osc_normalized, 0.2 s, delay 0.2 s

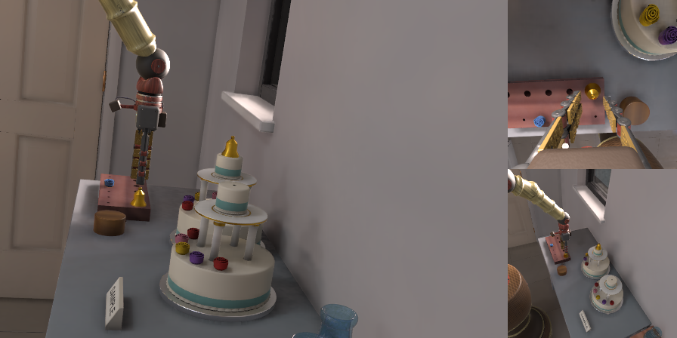R 541 -52 115, 0 0 -100, -38 -93 1, 42. Base. Camera -106 -1398 509, 58 78 -22, 81 -56 15

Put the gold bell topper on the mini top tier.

[0.009, -0.016, -0.023, 0.000, 0.000, 0.000, 0.36, 0.000, 0.000, 0.000]
